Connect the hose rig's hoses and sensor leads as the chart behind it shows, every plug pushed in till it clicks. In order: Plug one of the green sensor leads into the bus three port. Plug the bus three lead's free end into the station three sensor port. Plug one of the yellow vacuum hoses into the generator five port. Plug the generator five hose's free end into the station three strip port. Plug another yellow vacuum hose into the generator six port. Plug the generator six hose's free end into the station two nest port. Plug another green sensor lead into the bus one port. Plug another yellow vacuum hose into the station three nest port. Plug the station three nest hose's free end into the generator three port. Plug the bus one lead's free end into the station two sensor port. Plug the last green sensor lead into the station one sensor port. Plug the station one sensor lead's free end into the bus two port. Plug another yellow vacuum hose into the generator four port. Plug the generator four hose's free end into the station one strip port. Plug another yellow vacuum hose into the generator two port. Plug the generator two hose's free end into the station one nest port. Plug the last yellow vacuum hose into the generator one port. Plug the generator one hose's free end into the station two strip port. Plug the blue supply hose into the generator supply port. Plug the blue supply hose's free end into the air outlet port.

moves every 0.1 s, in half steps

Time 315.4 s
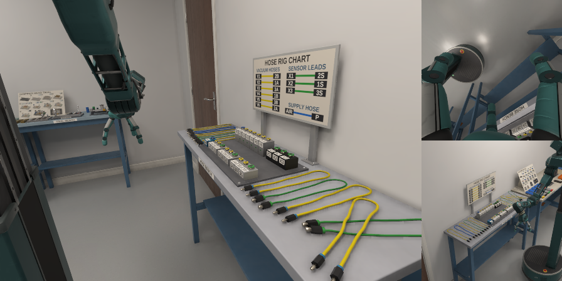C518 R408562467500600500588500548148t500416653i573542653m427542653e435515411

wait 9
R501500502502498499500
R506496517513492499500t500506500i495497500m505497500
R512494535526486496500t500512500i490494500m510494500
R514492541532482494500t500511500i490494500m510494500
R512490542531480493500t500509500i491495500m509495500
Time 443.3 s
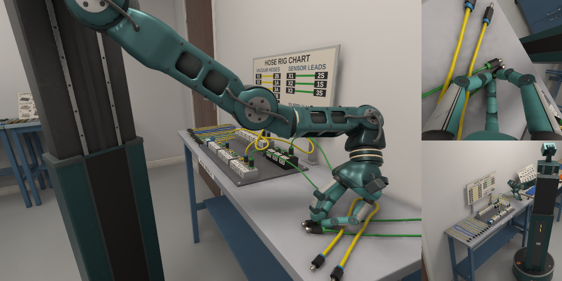C518 R560585353439579493451470582008t500492652i516509652m491505652e522521367

Rt500504498i490494496m508495496
R494514501
R494504501t500503498i492496497m506497497
R494494501
R497484502
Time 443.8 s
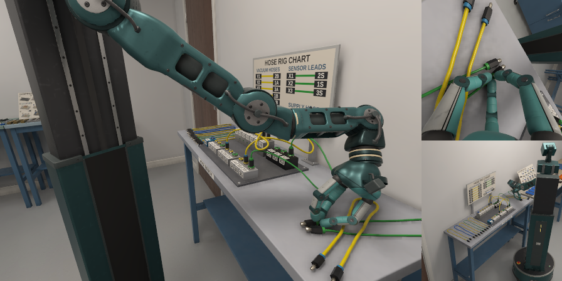C518 R559584354438579493451469582005t500491651i512507651m491505652e521522367

R498474501
R500466500
R500460500
R500456500
R500464500
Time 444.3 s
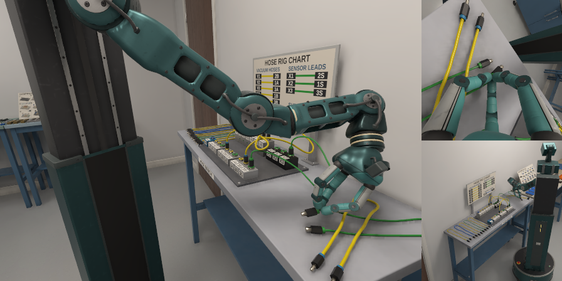C518 R559575354439579493451469582002t500491651i509505650m492505652e520524367

R500482500
hold
hold
hold
hold
hold
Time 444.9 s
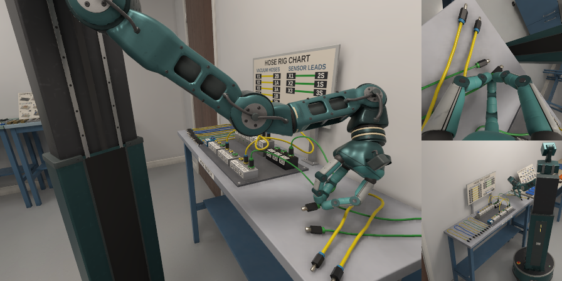C518 R559573354439579493451469582002t500491651i509505650m492505652e520523367

R502492503500494493500
R505484508499488484500
R513470518498486478500
R523454526497484476500
R534438535497480473500
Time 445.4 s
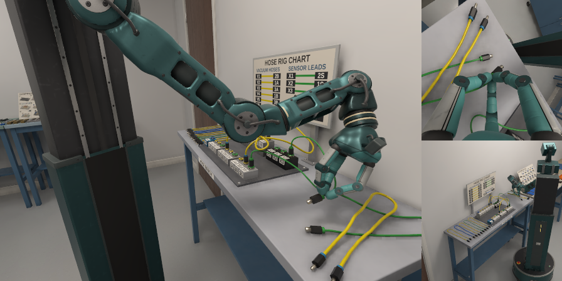C518 R562567357452587486439478577002t500491651i509505650m492505652e516528370

R540428541496480472500
R544420543500486469500
R545418545503490467500
R544418548505492466500
R542420552506494468500
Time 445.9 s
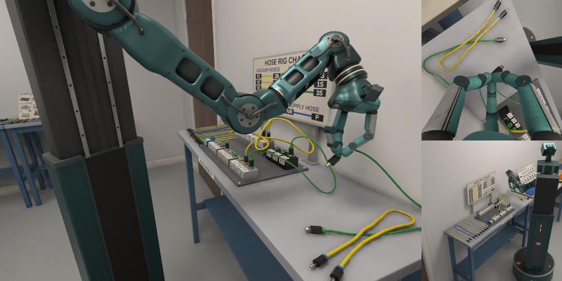C518 R575546369481597482427498568002t500491651i509505650m491505652e518524377

R529428565508496467500
R511442578511496465500
R488464590512496467500
R470482596513496468500
R460494598515498472500
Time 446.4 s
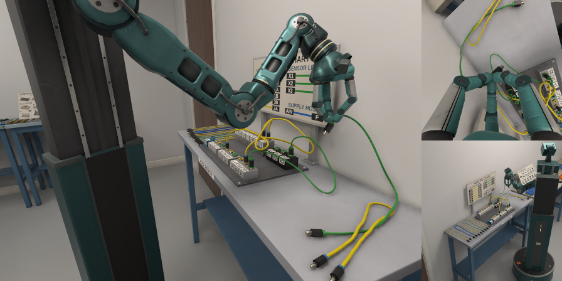C518 R577533390513599492426515566002t500491651i509505650m491505652e513525388

R455500599516500473500
R455502599517502478500
R457500597516502481500
R458500599514504482500
R456502600513504483500
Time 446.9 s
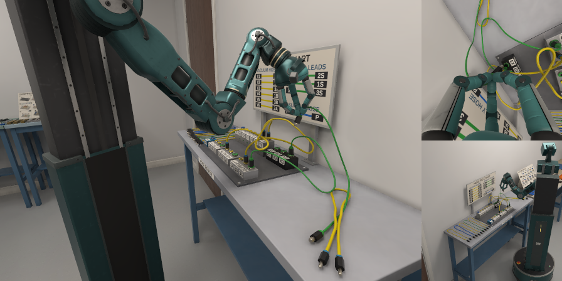C518 R567533415532595504430521569002t500491651i509505650m491505652e500531398

R455502599510502478500
R456506596508500471500
R458522592507496470500
R463540584507496470500
R474564556506496472500
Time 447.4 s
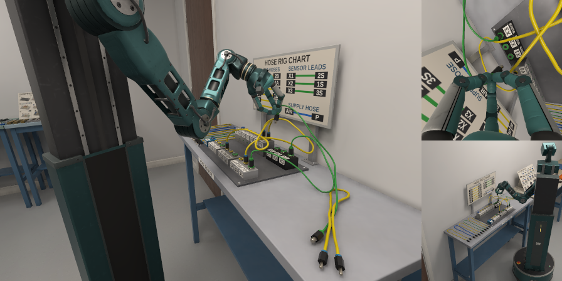C518 R555537443556582512438532571002t500491651i509505649m491505652e483536405

R487580529504496476500
R500584512502496485500
R510576505503498493500
R523556507
R528536511
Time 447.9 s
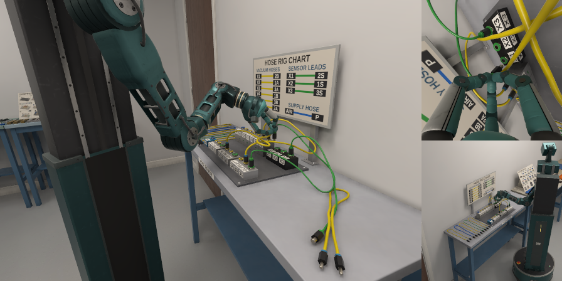C518 R557557447565574515440538571002t500491651i508505649m491505652e476543398

R520518509
hold
hold
hold
hold
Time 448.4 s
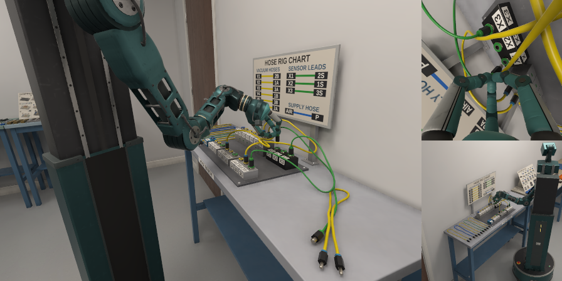C518 R559559448565574515440538571002t500491651i508505649m491505652e478542399

hold
R500500500
hold
hold
R501506497503496501500
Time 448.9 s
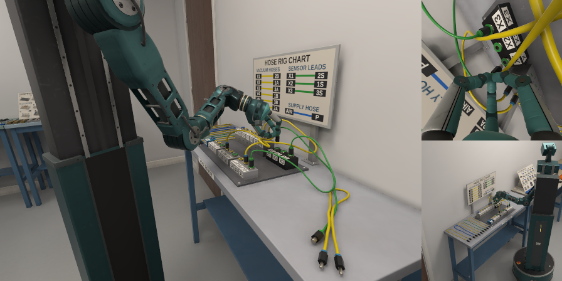C518 R559559448565574515440538571002t500491651i508505649m491505652e478542398

R501512497506494501500
R501514497
R500512500
R500510500
R500508500
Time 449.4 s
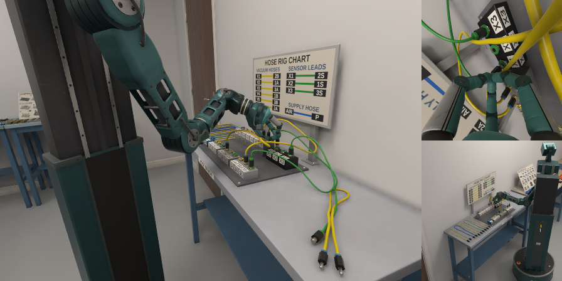C518 R559562448564574519438536570002t500491651i508505649m491505652e477543396

R500508500
R500508500
R500508500
R499512498
R499514498
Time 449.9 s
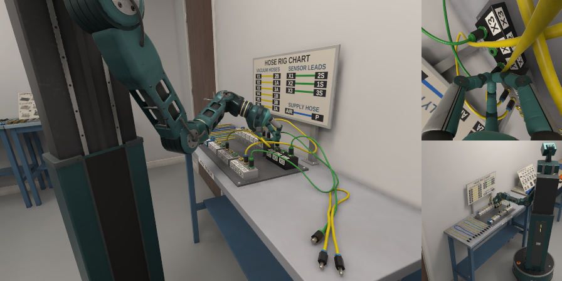C518 R559564448565574519438536570002t500491651i508505649m491505652e477544396

R500516500
R500518500
R500516500
R500516500
hold
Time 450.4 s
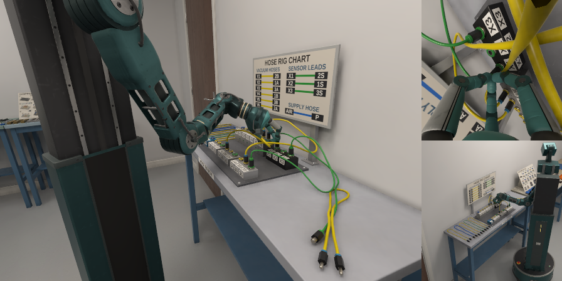C518 R559565448565573519439536570002t500491651i508505649m492505652e476544395

hold
R502504499
R502496499498498504500
R504494500494496513500t500501500i501501501m503498498
R504494500491494524500t500497501i503502502m499501500
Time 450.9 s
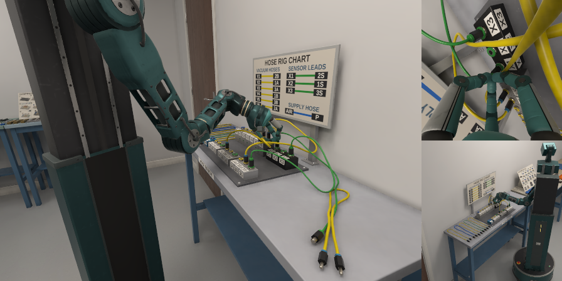C518 R559564448560578518435534568003t500491651i509505650m491505652e477543396

R506494501489492531500t500494501i505503503m496503501
R507494503487492529500t500494501m496502501
R507496503487492529500t500495501m496502501
R507496503489492531500t500498501
R509494504489492531500m497502500
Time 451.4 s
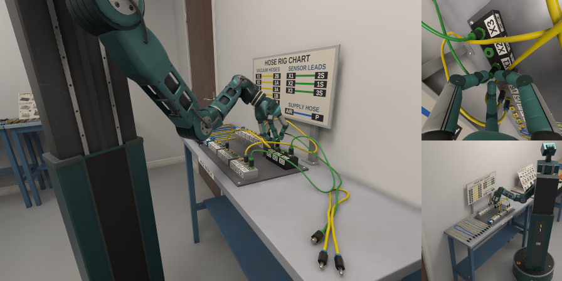C518 R560564448534593512422521560014t500484653i513507652m487507653e487536402

R509494504487492529500
R509494504487492529500t500501499
R509494504487492529500t500504499i498499500m501499500
R507496503489492531500t500505499i496498500m503498500
R505496504489492528500t500504500
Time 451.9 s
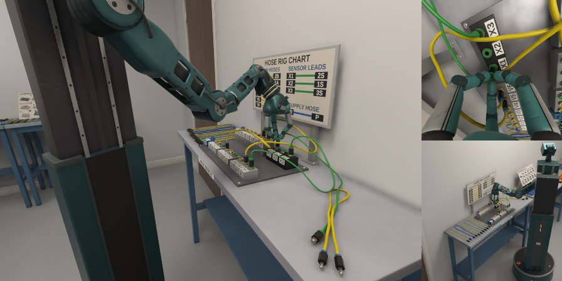C518 R561563449507600503415504552009t500488652i511506652m488507652e498525409

R503498501493496516500t500503500i497498500m503498500
R500500500499498506500t500503499i497498498m503498499
R498502501t500511494i487492492m512493493
R498504501t500501499i499500500m501500500
R500506500t500507497i494497497m507496496
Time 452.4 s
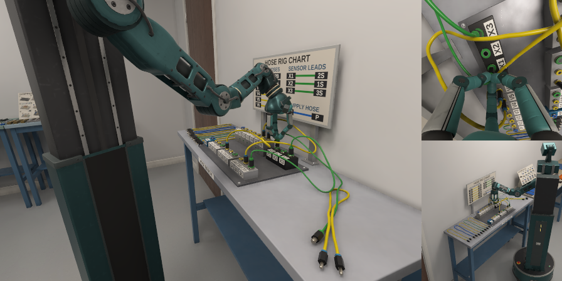C518 R561563449502600501414501551001t500490652i505503650m491505651e501521411

R499508498t500513493i488493492m515491490
R499514498t500517490i483490487m519489486
R497520499t500515491i485492489m518490488
R496526498t500514492i486492490m517490489
R498532497t500515492i485491489m518490488
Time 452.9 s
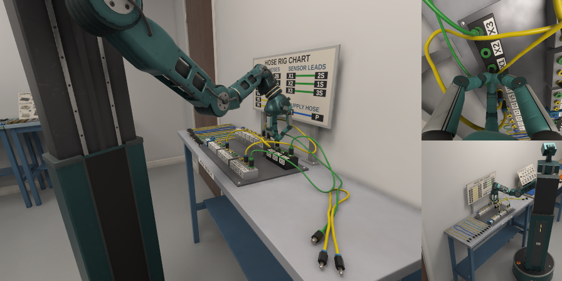C518 R561564449503600502414502551000t500491651i504502649m492504650e501521410

R497536495t500516491i484491488m519489487
R496536493
R496536493
R497530495i483490488m519489487
Rt500517490i483490487m520489486
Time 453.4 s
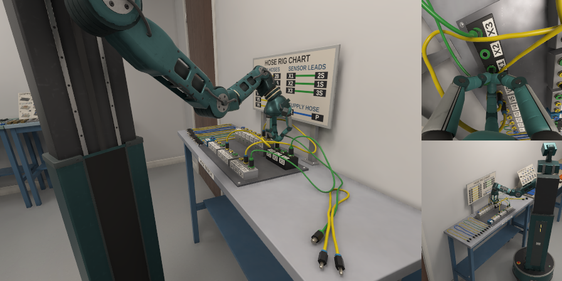C518 R561565449504600503414502551000t500491651i504502649m493504650e500522410

hold
hold
R501512497
R504498500
R506494501t500511494i489494492m514492491
